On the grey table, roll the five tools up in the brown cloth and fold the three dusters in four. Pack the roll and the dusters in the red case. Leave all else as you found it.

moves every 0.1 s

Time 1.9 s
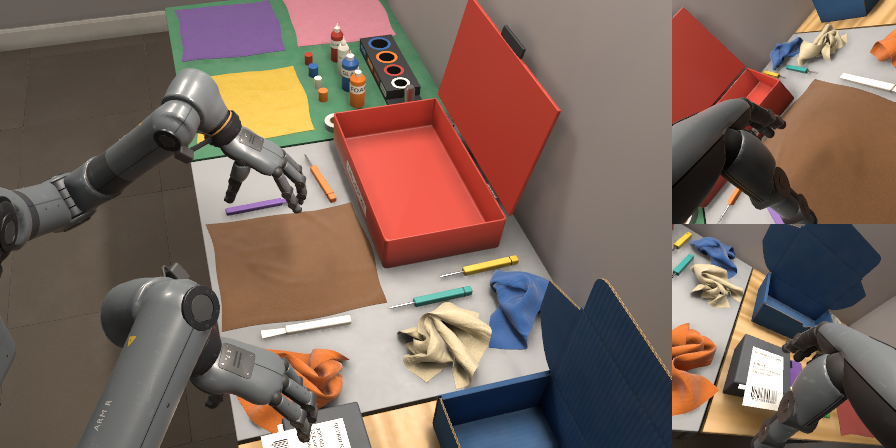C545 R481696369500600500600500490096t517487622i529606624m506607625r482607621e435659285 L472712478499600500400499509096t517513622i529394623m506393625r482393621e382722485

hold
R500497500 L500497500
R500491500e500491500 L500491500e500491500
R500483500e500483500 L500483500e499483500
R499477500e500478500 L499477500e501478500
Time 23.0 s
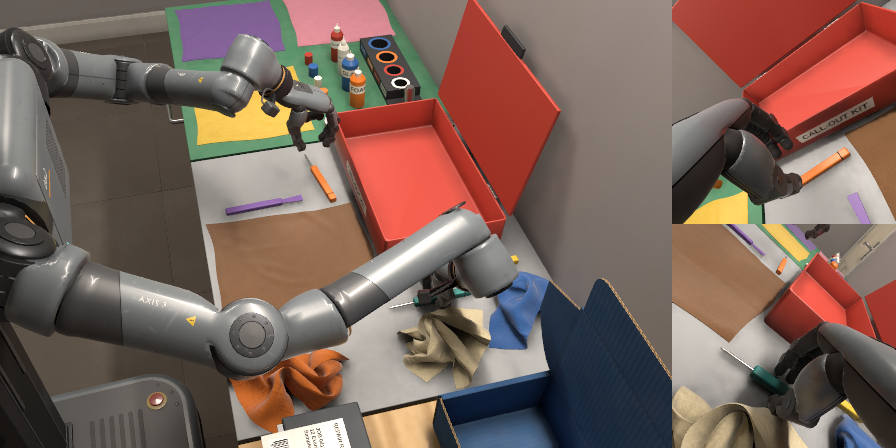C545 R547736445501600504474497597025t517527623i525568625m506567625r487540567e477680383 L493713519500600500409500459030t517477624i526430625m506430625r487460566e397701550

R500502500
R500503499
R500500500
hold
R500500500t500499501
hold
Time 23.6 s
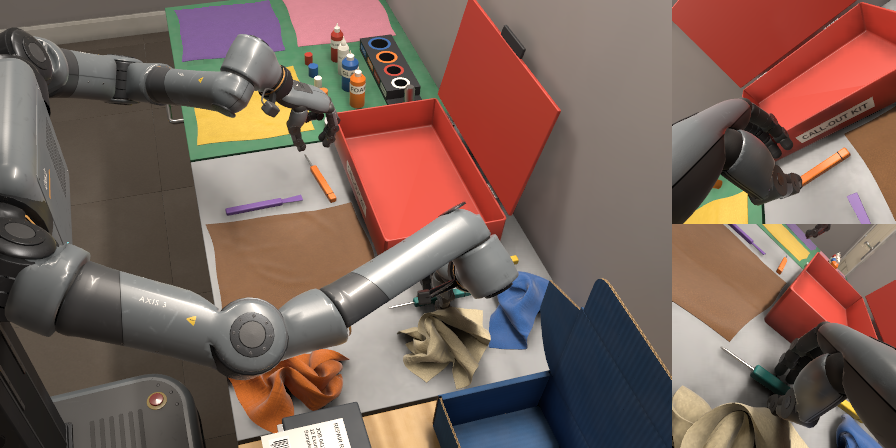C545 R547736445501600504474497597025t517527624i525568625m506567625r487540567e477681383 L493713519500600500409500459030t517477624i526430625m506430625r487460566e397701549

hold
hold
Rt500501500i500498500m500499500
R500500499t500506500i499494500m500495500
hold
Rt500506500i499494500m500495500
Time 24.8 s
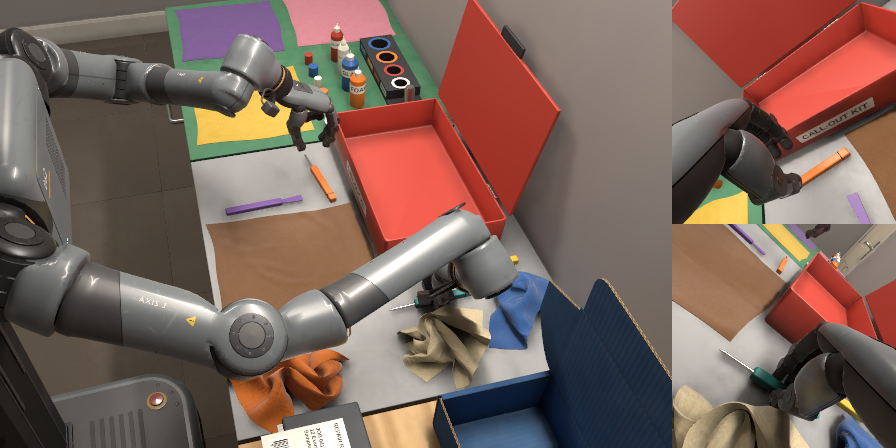C545 R547736445501600504474497597010t517533624i525559625m506560624r487540565e477681383 L493713519500600500409500459030t517477624i526430625m506430625r487460566e397701550

Rr500500497
Rr500500497
Rr500500497
hold
Rr500500497
hold
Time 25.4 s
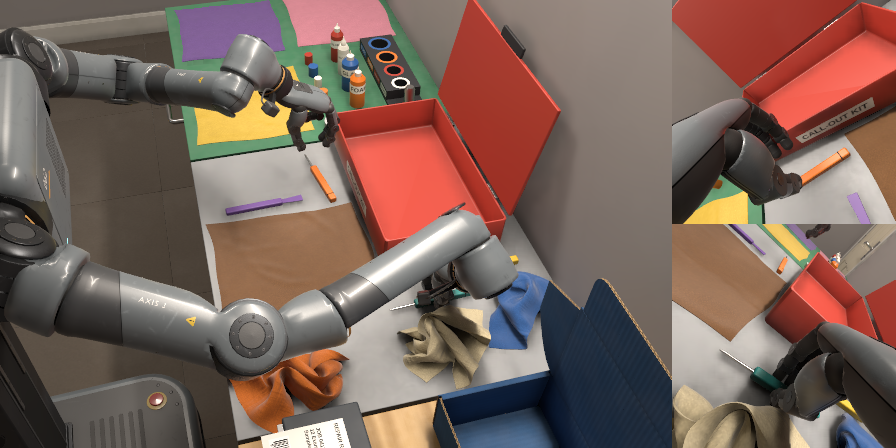C545 R547736445501600504474497597009t516534624i525559625m506560624r487540560e477681383 L493713519500600500409500459030t517477624i526430625m506430625r487460566e397701550

hold
Rr500501498
hold
hold
R500495499r500501499
R499490499500501500500
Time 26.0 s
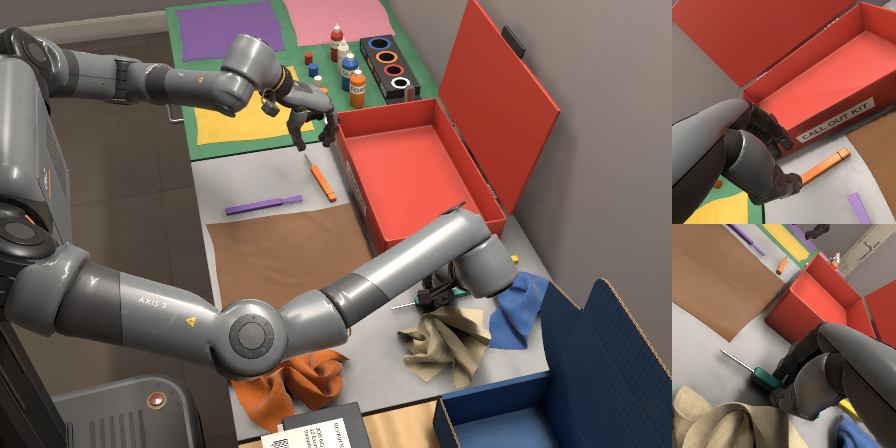C545 R547735445501600504474497597009t516534624i525559625m506560624r487542557e477680382 L493713519500600500409500459030t517477624i526430625m506430625r487460566e397701549

R496482499500504500500
R491475499500508500500
R483471499500512500500
R474471501500515500500
R467475502500516500500
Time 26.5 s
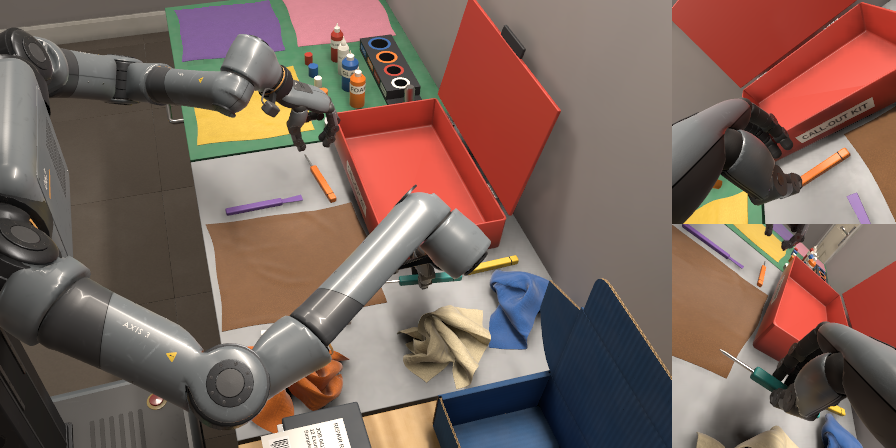C545 R538721445503600503495497600009t516534624i525559625m506560624r486542556e473681367 L493713519500600500409500459030t517477624i526430625m506430625r487460566e397701549

R465480504501516500500
R467488505501516501500
R470496506500516501500e486499476
R472500507500516501500
R472500508501516500500
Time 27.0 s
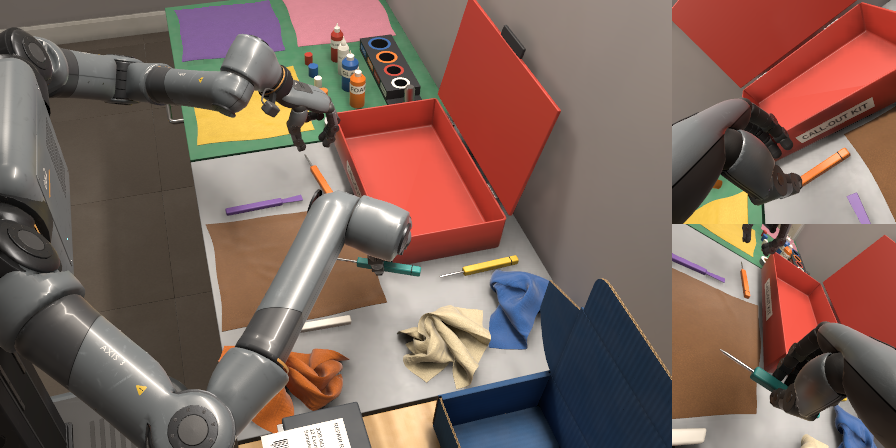C545 R520717447503600503526497597009t516534624i525559625m506560624r486542556e464682351 L493713519500600500409500459030t517477624i526430625m506430625r487460566e397701550

R473500509501516500500
R473501510500516501500
R473501511500517501500
R473502511500517500500
R474503511500516500500
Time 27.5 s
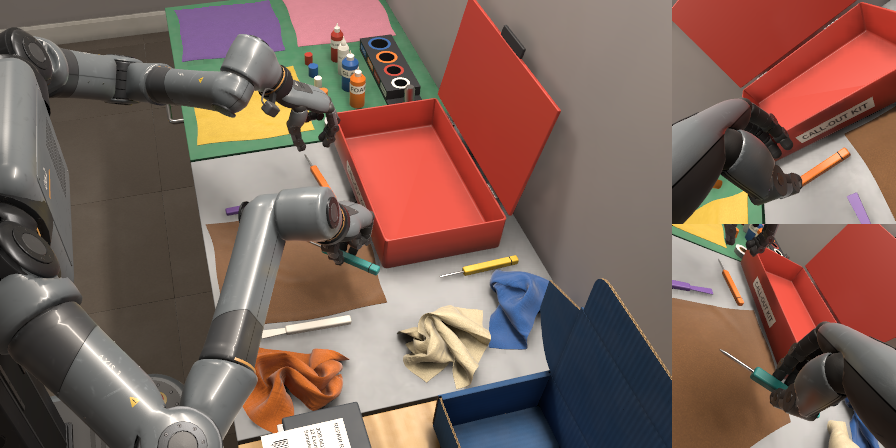C545 R505718453504600502554496584009t516534624i525559625m506560624r486542556e460686348 L493713519500600500409500459030t517477624i526430625m506430625r487460566e397701549

R474502510500516500500
R474502511500516500500
R474503511500516500500
R475503511500516500500
R475503510500516500500
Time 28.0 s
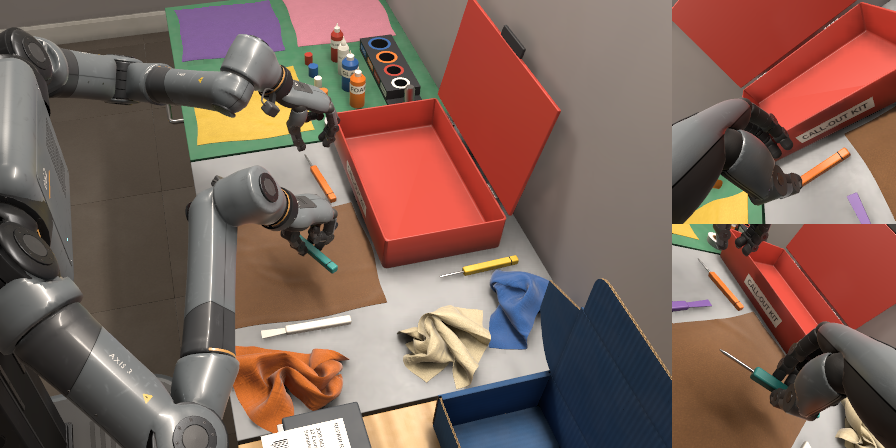C545 R491719459504600501577496563009t516534624i525559625m506560624r486542556e459695354 L493713519500600500409500459030t517477624i526430625m506430625r487460566e397701550

R476504509500516500500
R475504509500516501500
R475507508500516501500
R475511507500515500500
R477518505500511500500
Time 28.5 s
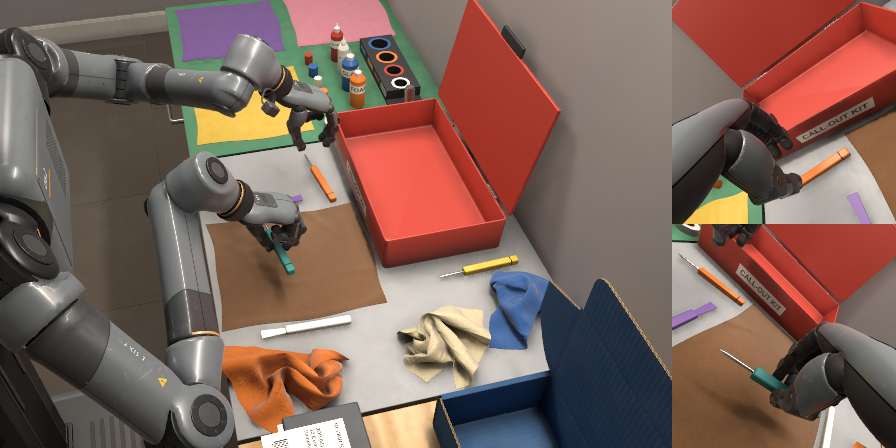C545 R477723463504600500593496538009t516534624i525559625m506560624r486542556e458704366 L493713519500600500409500459030t517477624i526430625m506430625r487460566e397701550

R481523503500508500500
R488520502499505500500
R493512501499502500500
R496506500500501500500
hold
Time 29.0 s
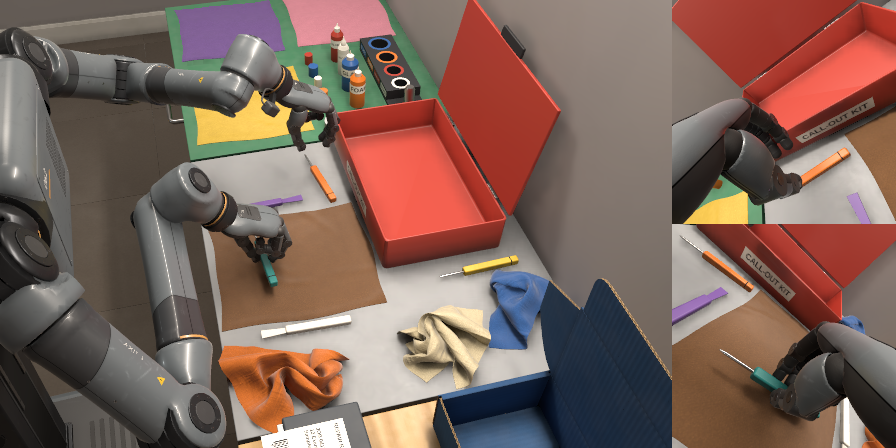C545 R472731463505600499595496531009t516534624i525559625m506560624r486542556e455709369 L493713519500600500409500459030t517477624i526430625m506430625r487460566e397701550

R500500500
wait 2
R500501500500501500500
R500504500500503500500
R500508500500505500500e500502503
R499509500500506500500
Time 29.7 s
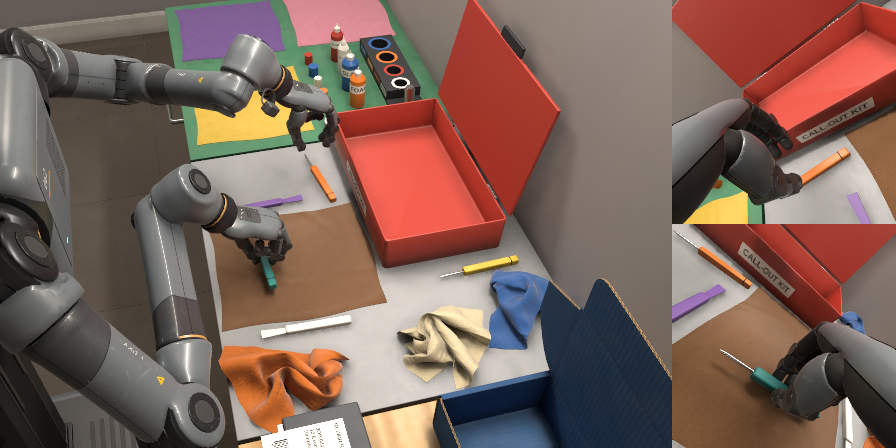C545 R472733463504600499596496527009t516534624i525559625m506560624r486542556e454710370 L492713519500600500409500459030t517477624i526430625m506430625r487460566e397701550

R499508500500505500500
R500506500500504500500
hold
hold
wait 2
R500502500
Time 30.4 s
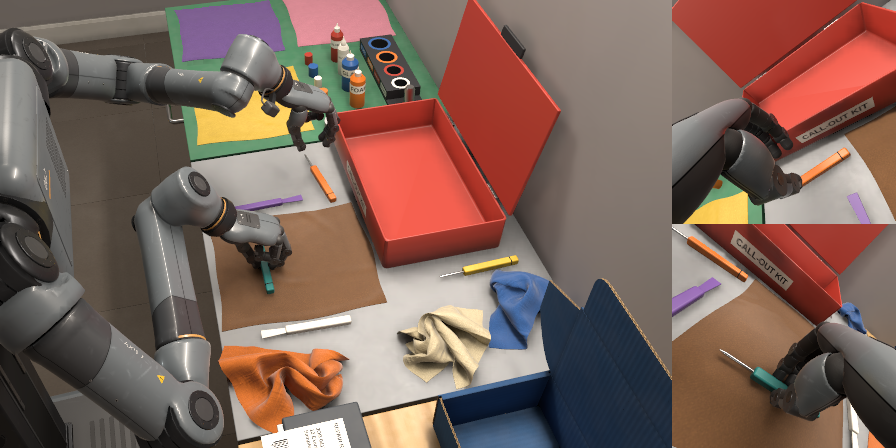C545 R472735463504600499598496521009t516534624i525559625m506560624r486542556e454711371 L493713519500600500409500459030t517477624i526430625m506430625r487460566e397701550

R500503500
R500503499
R499503499
R500500500
hold
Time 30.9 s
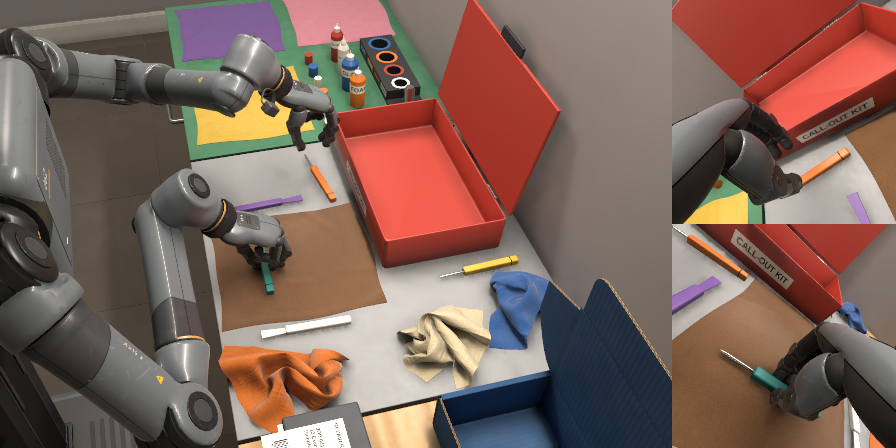C545 R472736463505600499598496521009t516534624i525559625m506560624r486542556e453711371 L492713519500600500409500459030t517477624i526430625m506430625r487460566e397701550

hold
hold
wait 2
Rt502514496r500501500
R499500500t501509497i500496498m500497498r500500502
Rt501500499i500503500m500503500r500498506
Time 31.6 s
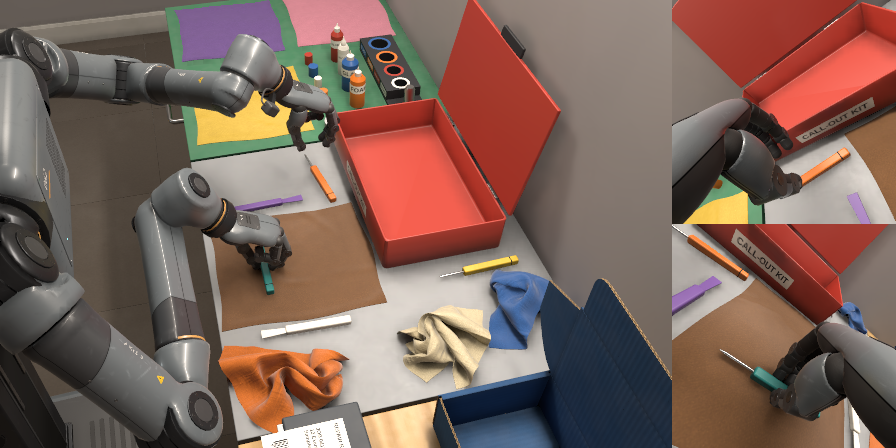C545 R472736463504600499598496521010t516534624i525559625m506560624r487542558e453711371 L493713519500600500409500459030t517477624i526430625m506430625r487460566e397701550

Rt501494500i501508500m500507500r500499506
Rt500493500i501507500m500507500r500499506
Rt500493500i501505500r500499505
Rt500497500m500501500
hold
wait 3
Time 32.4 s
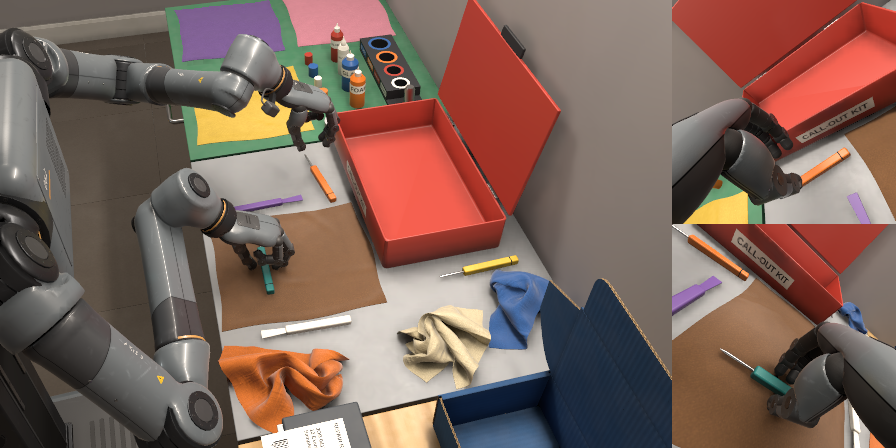C545 R472736463504600499598496521025t517526623i525567625m506567624r487540566e453711371 L493713519500600500409500459030t517477624i526430625m506430625r487460566e397701550

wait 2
R500497500
R500494500
R500489500
R500486500
R500490500
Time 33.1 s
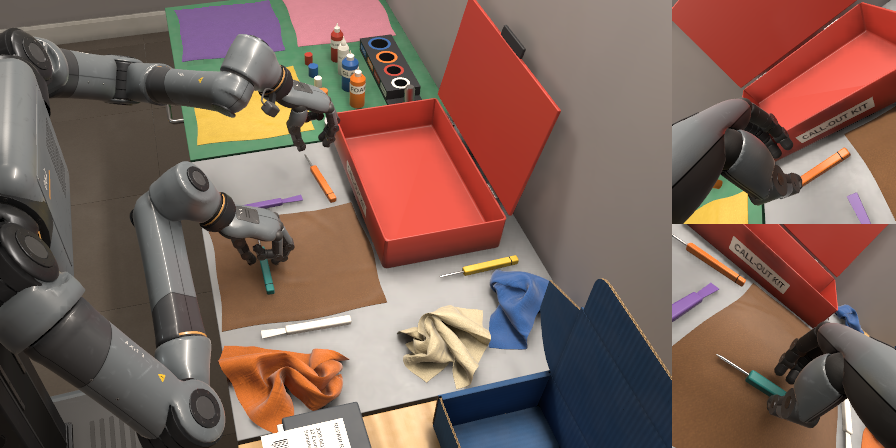C545 R472732463504600499598496521025t517526623i525567625m506567624r487540566e454711372 L493713519500600500409500459030t517477624i526430625m506430625r487460566e397701550

hold
hold
hold
R501496499 L500501500t500497500i500502500m500501500
R502490499501499499500 L501502501500500499500t500491498i500504499m500504499r500500499
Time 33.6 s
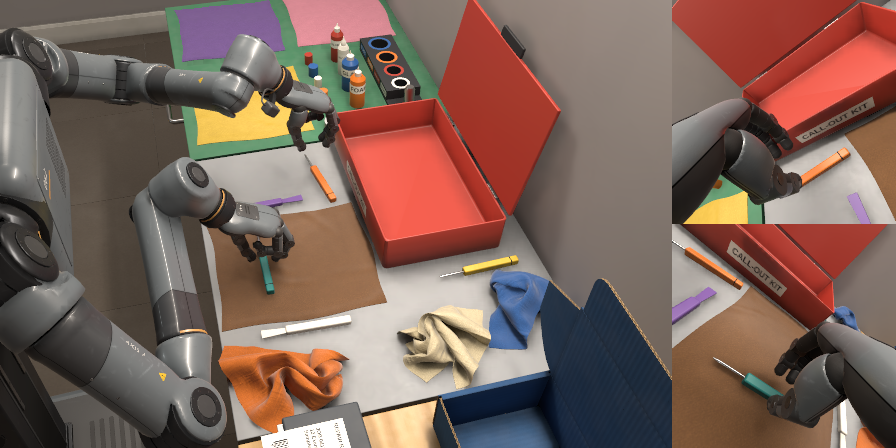C545 R472730463505600499598496522025t517526623i525567625m506567624r487540566e454711372 L493713519500600500409500459028t517475624i526431625m506430625r487460566e397701550

R505480497502498498500 L501504501501500498500t500497500i500502500m500501500r500500501
R510473495502496497500 L502506502501500498500t501493499i500504499m500503499r500500499
R521474492502494497500 L503509503501500497500t500503501i500500501m500501500r500500501
R533478490502492497500e508482478 L503512503501501497500
R539483489501492497500e507480476 L503512503502501497500
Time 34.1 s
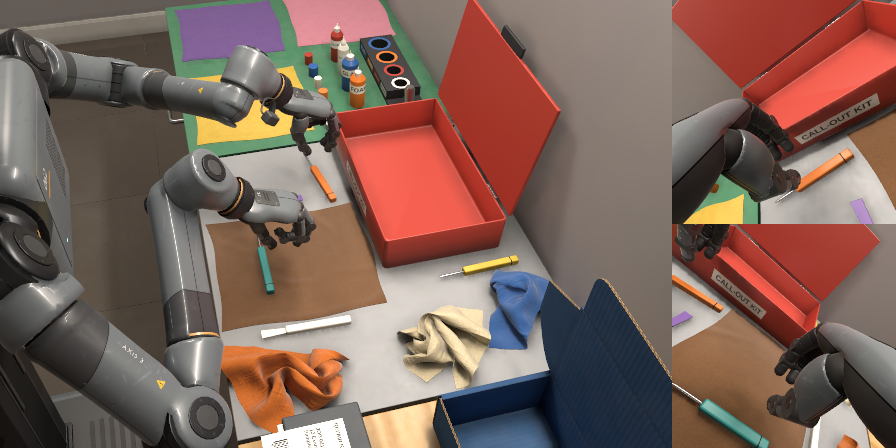C545 R484717460510599504594490532025t517526623i525567625m506567624r487540566e458705366 L494718520505600502408506460023t517473624i525433625m506433624r487460567e394702550

R541487490501493497500e504483479 L502510502502500497500i500500499
R542489492501494497500e503485483 L501509501501500497500i500500499
R543491493501494497500e503486486 L500508501501500497500
R543493493502494497500e503487489 L500508501
R543494494502495497500 L500508500
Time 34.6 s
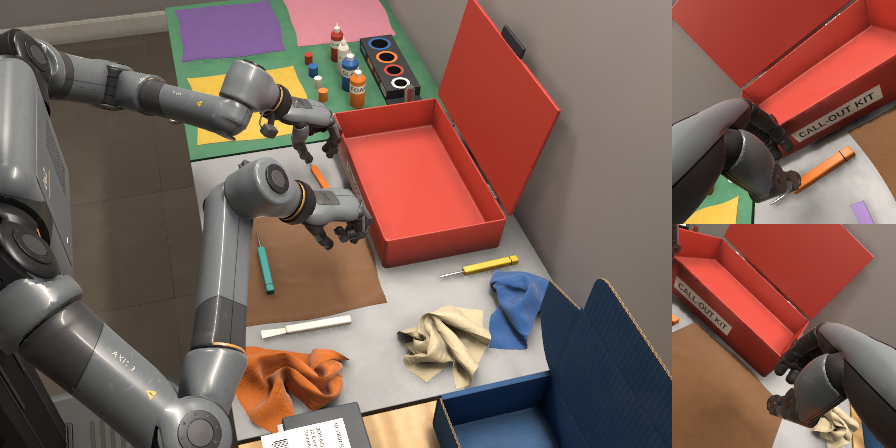C545 R508712456514599507589485543025t517526623i525567625m506567624r487540566e460696357 L495723521509599505409510460024t517474624i525433624m506433624r487460567e391704549

R544495495501495497500 L500508499
R544496496501494497500 L500508500
R544497498501494497500 L500509500
R544498499501494497500 L500509500
R543501501502496497500 L500510500
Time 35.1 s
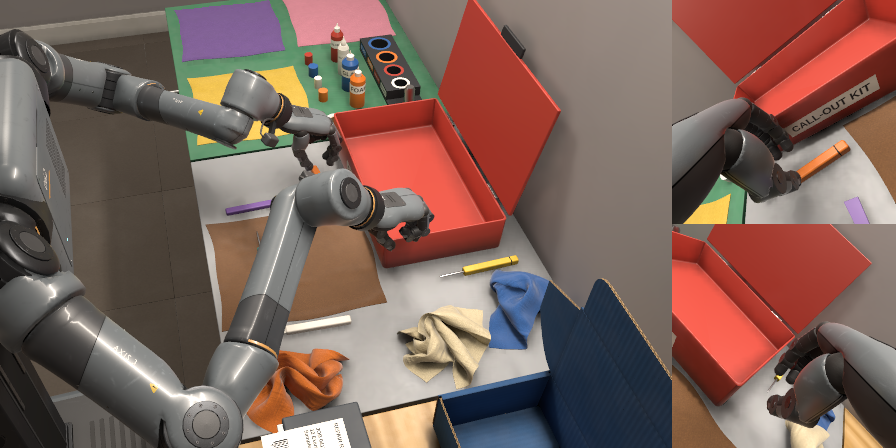C545 R533710455518598510583480552025t517526623i525568625m506567624r487540566e464691358 L495727521509599505409510460024t517474624i525433624m506433624r487460567e389705549

R543503503502497497500 L500510500
R543507505502498498500 L500509500
R542510506501499498500e511495518 L500509500
R537511506501499498500 L500509500
R531511505501499498500 L500508500
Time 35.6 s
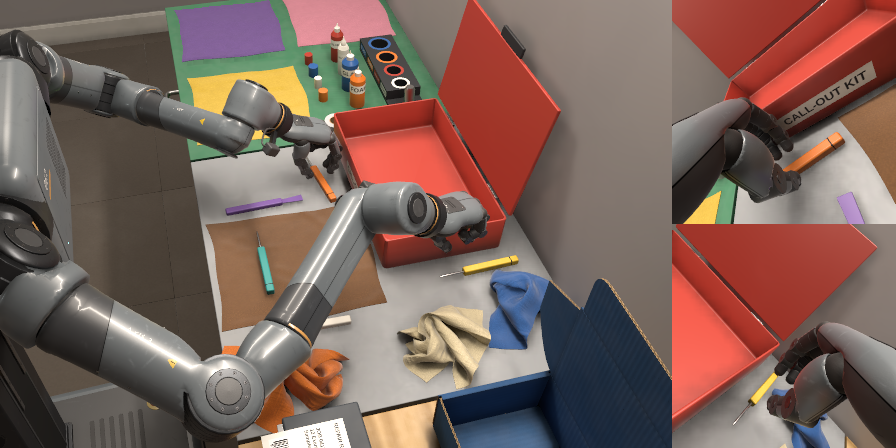C545 R555714458520597514581476554025t517526623i525568625m506567624r487540566e470688367 L495733521509599505409510460024t517474624i525433624m506433624r487460567e388707548

R521509504501499498500 L500505500
R512505504 L500503500
R505503502
hold
hold
hold
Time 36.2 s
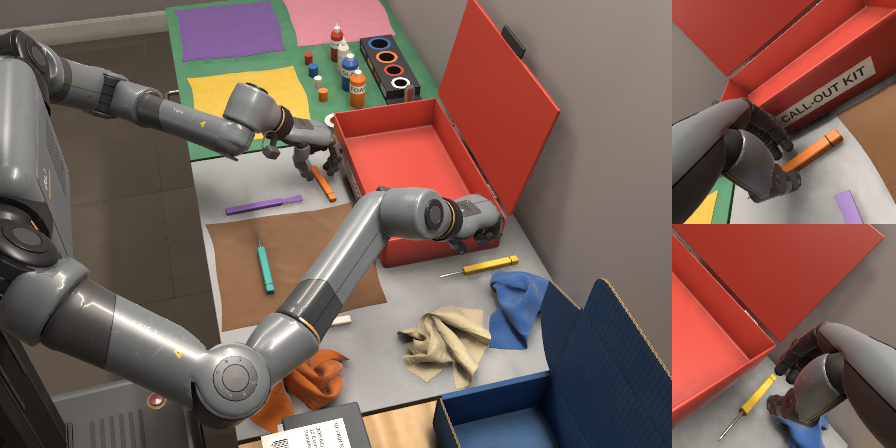C545 R560716459522597514580474554025t517526623i525568625m506567624r487540566e471688371 L495734521509599505409510460024t517474624i525433624m506433624r487460567e388707547

hold
Rt504502501i500504501m500501501
Rt528515498i502522500m500514504r500499507
Rt547533485i505550491m500540503r500509533
Rt545550469i506559480m500567489r497549552
Rt519556458i505545477m500561480r492593529
